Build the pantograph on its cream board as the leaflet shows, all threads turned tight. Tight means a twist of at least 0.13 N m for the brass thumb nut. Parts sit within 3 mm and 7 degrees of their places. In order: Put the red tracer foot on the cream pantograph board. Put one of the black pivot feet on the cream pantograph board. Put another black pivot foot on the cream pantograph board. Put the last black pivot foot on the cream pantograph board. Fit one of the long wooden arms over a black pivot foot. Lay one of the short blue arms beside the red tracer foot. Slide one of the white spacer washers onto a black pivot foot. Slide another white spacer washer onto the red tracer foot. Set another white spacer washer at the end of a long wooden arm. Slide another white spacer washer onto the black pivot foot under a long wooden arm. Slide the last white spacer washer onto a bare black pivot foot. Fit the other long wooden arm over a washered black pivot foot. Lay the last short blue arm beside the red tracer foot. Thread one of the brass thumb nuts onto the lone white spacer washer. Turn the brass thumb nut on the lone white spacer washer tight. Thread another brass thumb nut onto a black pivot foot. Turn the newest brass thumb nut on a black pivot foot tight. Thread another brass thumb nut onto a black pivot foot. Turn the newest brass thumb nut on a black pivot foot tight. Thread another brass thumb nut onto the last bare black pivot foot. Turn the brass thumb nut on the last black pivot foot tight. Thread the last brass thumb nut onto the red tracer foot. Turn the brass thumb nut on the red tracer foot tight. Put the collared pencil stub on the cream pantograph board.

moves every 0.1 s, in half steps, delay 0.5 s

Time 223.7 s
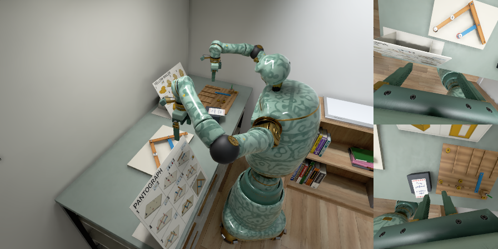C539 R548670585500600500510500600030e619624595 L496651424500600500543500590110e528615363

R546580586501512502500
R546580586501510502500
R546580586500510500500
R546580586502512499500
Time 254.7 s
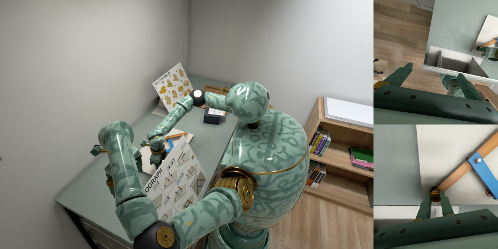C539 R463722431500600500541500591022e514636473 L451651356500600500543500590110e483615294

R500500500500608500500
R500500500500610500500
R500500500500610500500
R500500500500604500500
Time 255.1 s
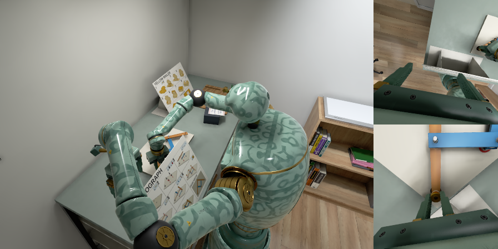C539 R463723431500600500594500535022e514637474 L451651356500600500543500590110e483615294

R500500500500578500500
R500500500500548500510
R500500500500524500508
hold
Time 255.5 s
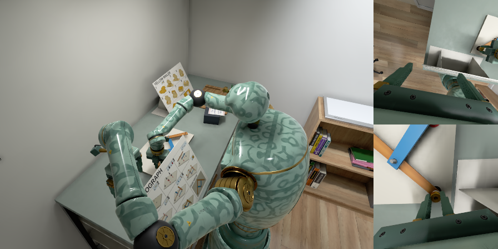C539 R463723431500600500591500458022e514637474 L451651356500600500543500590110e483615294

hold
R502498499500492500500
R502498499500456500500
R502498499500416500500
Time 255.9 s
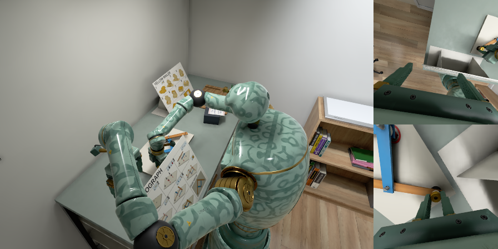C539 R463723431500600500566500425030e514637474 L451651356500600500543500590110e483615294

R500500500500394500500
R500500500500392500500
R502500499500392500500
R502498499500392500500
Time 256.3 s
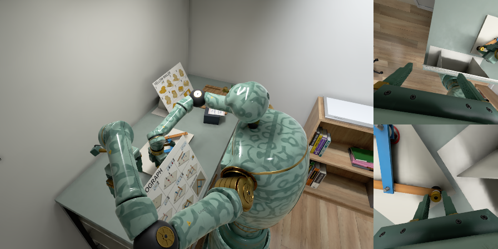C539 R463723431500600500574500433030e514637474 L451651356500600500543500590110e483615294

R500498500500392500500
R500498500501392502500
R500500500501392502500
R501498502500392500500
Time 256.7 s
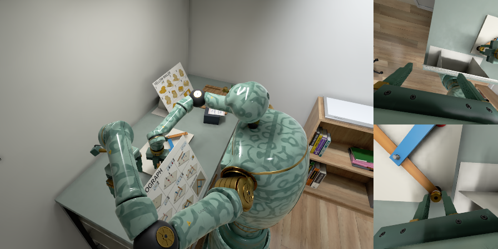C539 R463723431500600500600500504030e514637474 L451651356500600500543500590110e483615294

R502498499500392500500
R502498499500392500500
R500500500500390500500
R500500500500390500500
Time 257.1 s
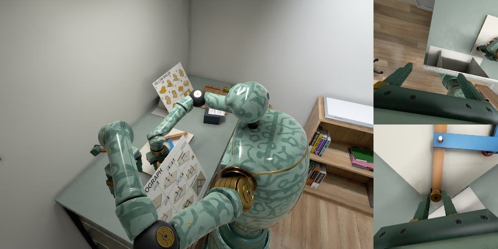C539 R463723431500600500568500573030e514637474 L451651356500600500543500590110e483615294

R502500499500392500500
R502498499500392500500
R500498500500392500500
R500498500500392500500
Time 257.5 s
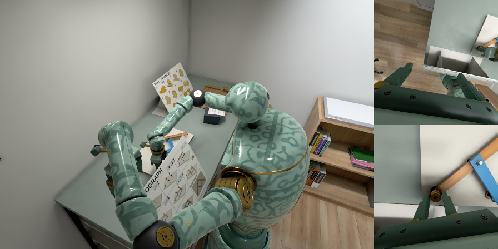C539 R463723431500600500496500600030e514637474 L451651356500600500543500590110e483615294

R500500500498392501500
R502500499498398501500
R503498501500436500500
hold
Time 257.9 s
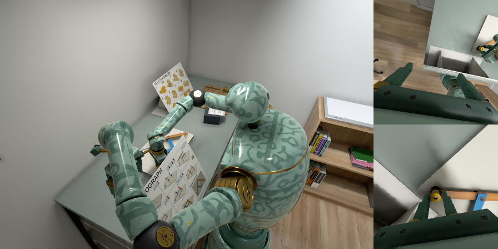C539 R463723431500600500426500568030e513636473 L451651356500600500543500590110e483615294

R500498500500496500500
R500500500500500500486
hold
hold
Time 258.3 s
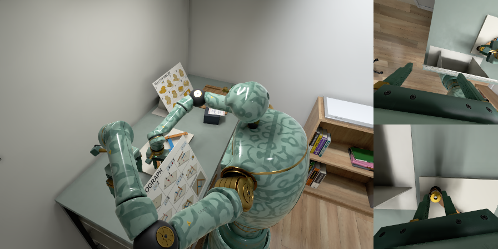C539 R463723431500600500400500508030e514636474 L451651356500600500543500590110e483615294

hold
R500500500500500500492
hold
hold
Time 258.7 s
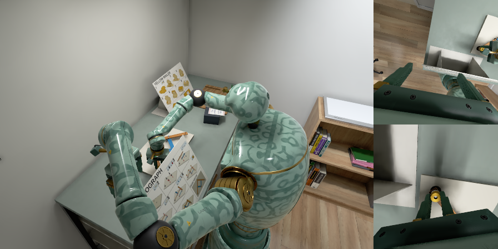C539 R463723431500600500400500506022e514636474 L451651356500600500543500590110e483615294

R500500500500542500500
R500500500500584500500
R500500500500604500500
R500500500500604500500e499496496
R500500500500604500500
R500500500500604500500
R500500500500604500500
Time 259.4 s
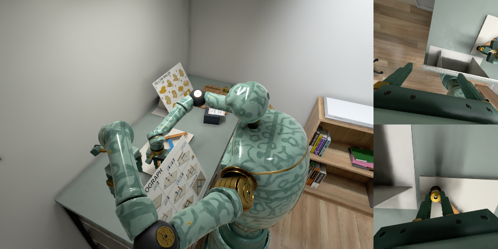C539 R463723431500600500406500535022e514636474 L451651356500600500543500590110e483615294

R500500500500606500500
R500500500500606500500
R500500500500604500500
R500500500500602500500
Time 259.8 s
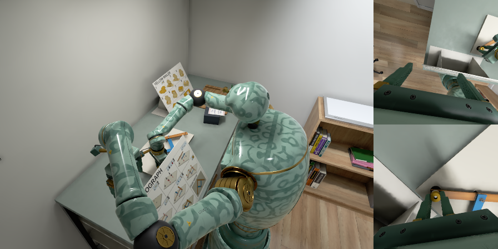C539 R463723431500600500455500589022e514636473 L451651356500600500543500590110e483615294

R500500500500604500500
R500500500500606500500
R500500500500606500500
R500500500500604500500
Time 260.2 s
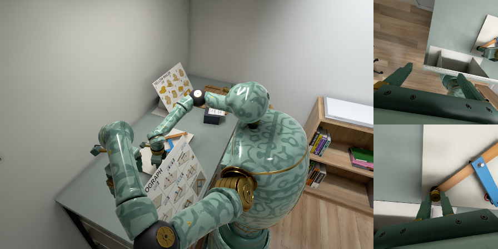C539 R463723431500600500529500596022e514636474 L451651356500600500543500590110e483615294

R501500502500604500500
R501500502500604500500
R501500502500604500500
R501500502500604500500
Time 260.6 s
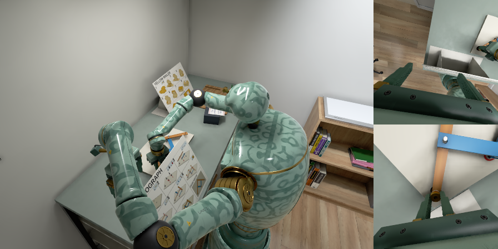C539 R463723431500600500587500549022e514637474 L451651356500600500543500590110e483615294

R501500502500600500500
R501500502500576500500
R501500502500548500510e499498496
R501500502500522500508
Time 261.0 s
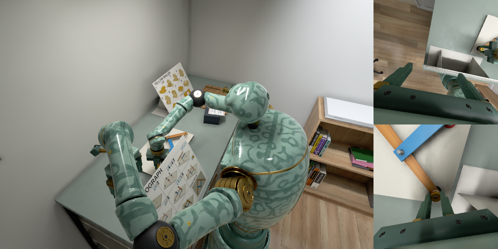C539 R463723431500600500597500477022e514637474 L451651356500600500543500590110e483615294

hold
R502500499
R502498499500492500500
R502498499500456500500
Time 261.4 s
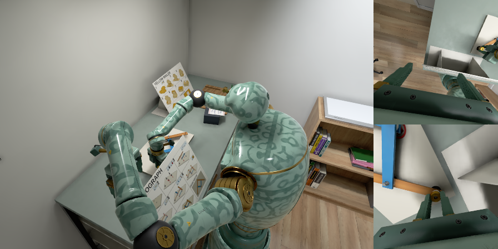C539 R463723431500600500570500429022e514637474 L451651356500600500543500590110e483615294

R502498499500418500500
R502500499500398500500
R500500500500392500500
R500500500500390500500
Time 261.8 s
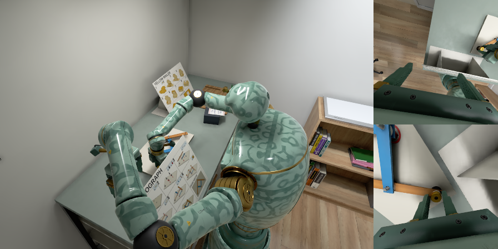C539 R463723431500600500570500428030e514637474 L451651356500600500543500590110e483615294

R502498499500392500500
R502498499500392500500
R500498500500392500500
R500500500500392500500
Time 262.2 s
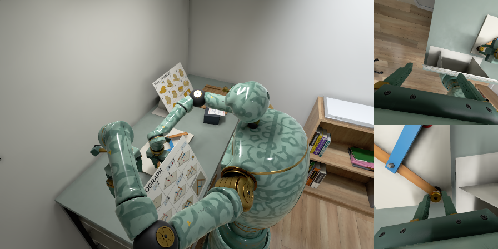C539 R463723431500600500599500487030e514637474 L451651356500600500543500590110e483615294

R500500500500392500500
R502498499498390501500
R502498499498390501500
R500498500500392500500
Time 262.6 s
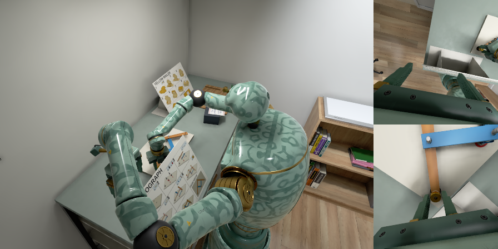C539 R463723431500600500579500561030e514637473 L451651356500600500543500590110e483615294

R500500500501392502500
R500500500500390500500
R502498499500390500500
R502498499500392500500
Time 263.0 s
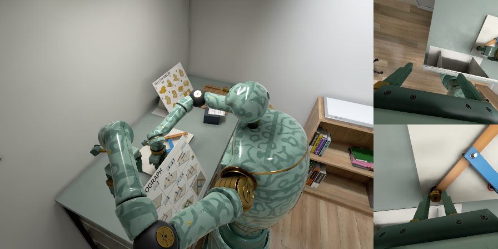C539 R463723431500600500513500599030e514637474 L451651356500600500543500590110e483615294

R500498500500392500500
R500500500500392500500
R502500499500398500500
R502500499500436500500
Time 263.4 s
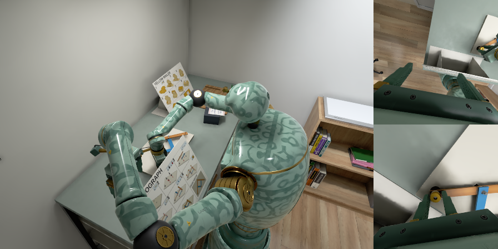C539 R463723431500600500439500579030e514636473 L451651356500600500543500590110e483615294

R501498502500474500500
hold
R500498500500500500486
hold
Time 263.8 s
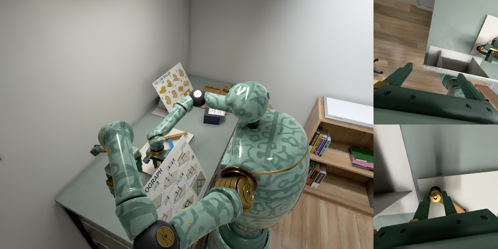C539 R463723431500600500401500515030e513636473 L451651356500600500543500590110e483615294

hold
hold
hold
R502500499498502501492
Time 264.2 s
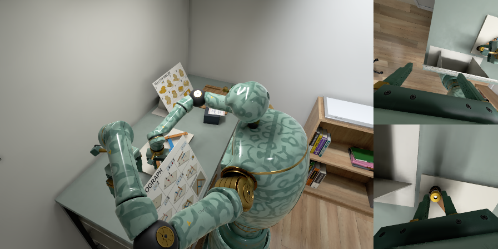C539 R463723431500600500400500503026e514636473 L451651356500600500543500590110e483615294

hold
R502500499500500500500
hold
R502500499500506500500
R502500499500542500500
R500500500500580500500
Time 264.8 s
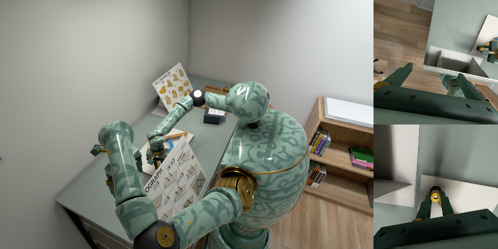C539 R463723431500600500400500504022e514636474 L451651356500600500543500590110e483615294

R500500500500600500500
R500500500500604500500
R500500500500604500500
R500500500500606500500e499496496
R500500500500604500500
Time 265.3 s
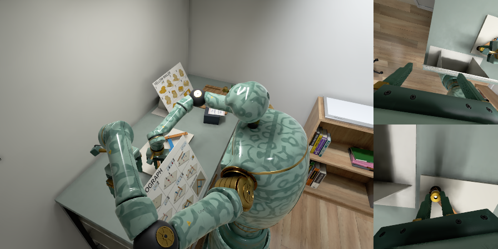C539 R463723431500600500403500523022e514636474 L451651356500600500543500590110e483615294

R500500500500604500500
R500500500500604500500
R500500500500604500500
R500500500500604500500
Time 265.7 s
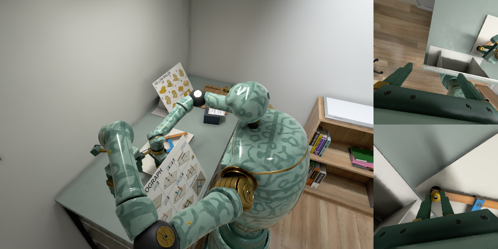C539 R463723431500600500445500583022e514636474 L451651356500600500543500590110e483615294

R500500500500604500500
R500500500500606500500
R501500502500606500500
R501500502500606500500
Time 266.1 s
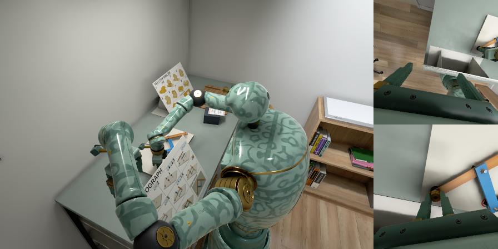C539 R463723431500600500517500599022e514636473 L451651356500600500543500590110e483615294

R501500502500604500500
R501500502500604500500
R501500502500604500500
R501500502500606500500
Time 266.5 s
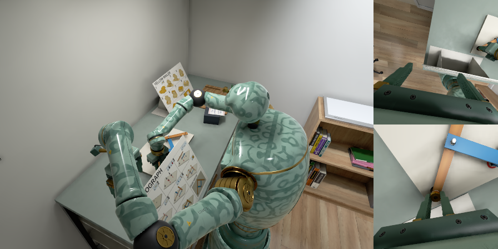C539 R463723431500600500580500560022e514637474 L451651356500600500543500590110e483615294

R501500502500600500500
R503500501500576500500
R503500501500546500510
R503500501500522500508
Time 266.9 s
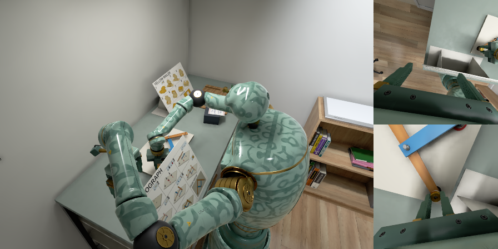C539 R463723431500600500599500489022e514637474 L451651356500600500543500590110e483615294

R502498499500500500500
R500498500500458500500
R500498500500416500500
R500500500500396500500
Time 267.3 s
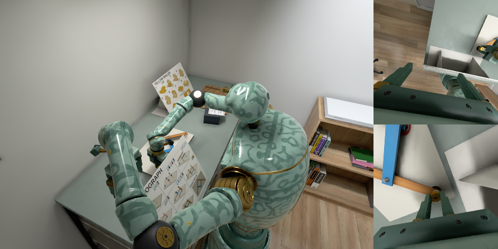C539 R463723431500600500574500433025e514638474 L451651356500600500543500590110e483615294

R502500499500392500500
R502500499500392500500
R502498499500390500500
R500498500500392500500
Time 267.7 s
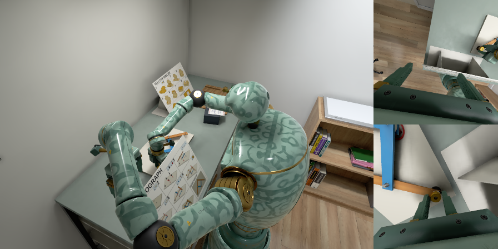C539 R463723431500600500583500444030e514637474 L451651356500600500543500590110e483615294

R500498500500390500500
R502500499500392500500
R502500499500392500500
R500500500500392500500
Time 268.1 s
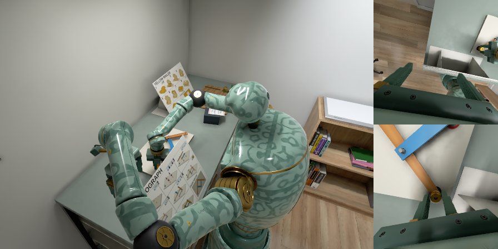C539 R463723431500600500598500519030e514637474 L451651356500600500543500590110e483615294

R500498500500392500500
R502498499500392500500
R502498499500392500500
R500498500498392501500
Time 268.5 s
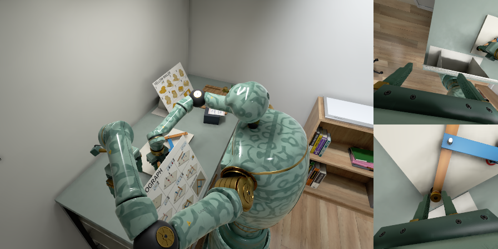C539 R463723431500600500556500583030e513637474 L451651356500600500543500590110e483615294

R500500500498390501500
R501500502500392500500
R502500499500392500500
R502498499500392500500
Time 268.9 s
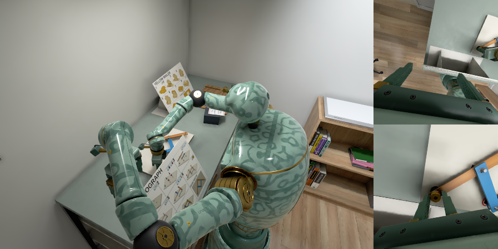C539 R463723431500600500481500598030e513637473 L451651356500600500543500590110e483615294

R502498499500398500500
R500498500500436500500
R500500500500474500500
hold
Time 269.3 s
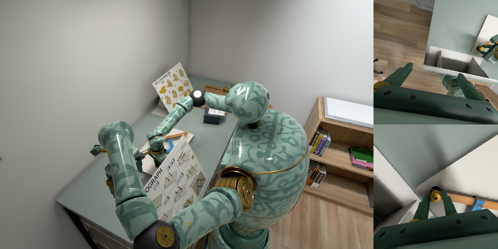C539 R463723431500600500417500556030e513637473 L451651356500600500543500590110e483615294

R500498500500500500486
R502498499
hold
hold
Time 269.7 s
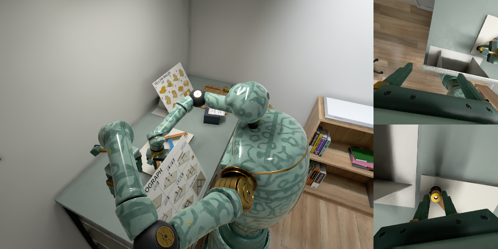C539 R463723431500600500400500501030e513637473 L451651356500600500543500590110e483615294

R502498499498500501492
hold
hold
hold
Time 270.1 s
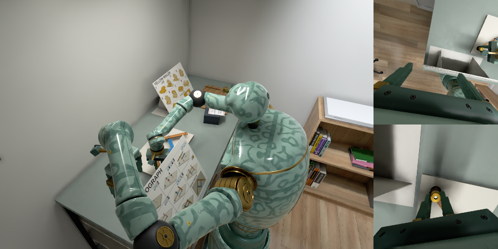C539 R463723431500600500400500501022e513637473 L451651356500600500543500590110e483615294

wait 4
R502498499500544500500
R502498499500588500500
R502498499500606500500e498494494
R502498499500606500500
R502498499500606500500
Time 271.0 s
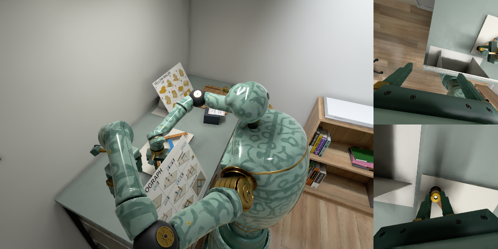C539 R463723431500600500400500500022e514637474 L451651356500600500543500590110e483615294

R502498499500608500500
R502498499500608500500
R502498499500606500500
R502498499500608500500
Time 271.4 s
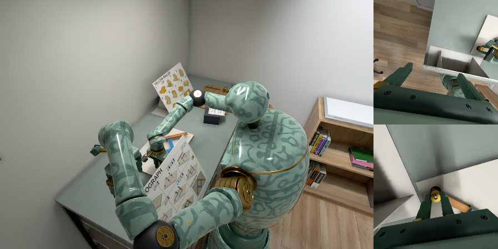C539 R463723431500600500423500564022e514636473 L451651356500600500543500590110e483615294

R502498499499608498500
R502498499499608498500
R502498499500606500500
R502498499500606500500
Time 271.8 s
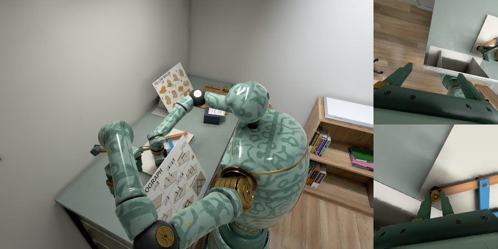C539 R463723431499600500490500599022e514636473 L451651356500600500543500590110e483615294

R502498499500608500500
R502498499500606500500
R502498499500606500500
R502498499500608500500
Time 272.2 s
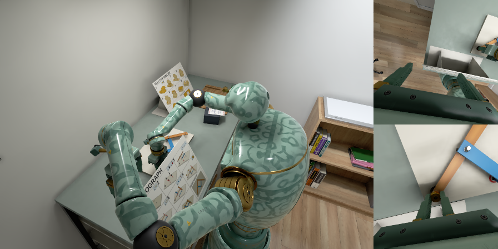C539 R463723431500600500562500578022e514637473 L451651356500600500543500590110e483615294

R502498499500608500500
R502498499500606500500
R502498499500602500500
R502498499500578500500
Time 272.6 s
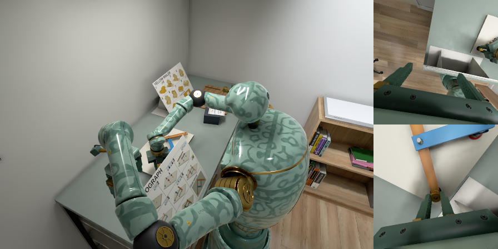C539 R463723431500600500599500512022e514637474 L451651356500600500543500590110e483615294

R502498499500550500510
R502498499500522500508
hold
R503498501
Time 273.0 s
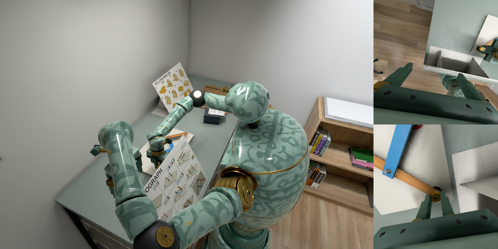C539 R463723431500600500580500440022e514638474 L451651356500600500543500590110e483615294

R503498501500492500500
R500500500500456500500
R500500500500416500500
R502500499500396500500
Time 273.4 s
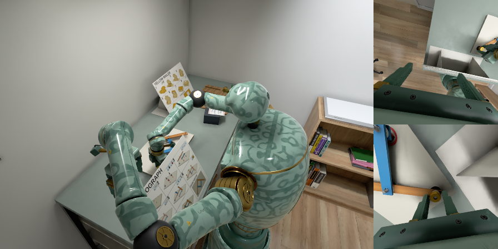C539 R463723431500600500565500424030e514638474 L451651356500600500543500590110e483615294

R502498499500392500500
R502498499500392500500
R500498500500392500500
R500500500500392500500
